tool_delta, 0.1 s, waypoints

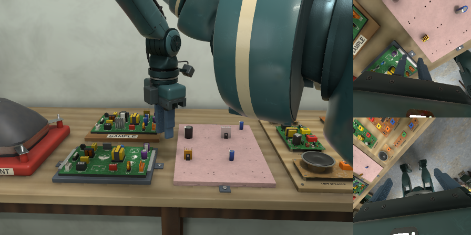R 474 -1 446, 0 100 0, 83 0 -55, 110. L -30 291 662, -1 100 0, 56 1 -83, 29. Base. Camera 372, 0 36 93, 100 0 0

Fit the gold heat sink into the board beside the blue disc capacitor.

R500500501 L541528520500500559500 B500500500
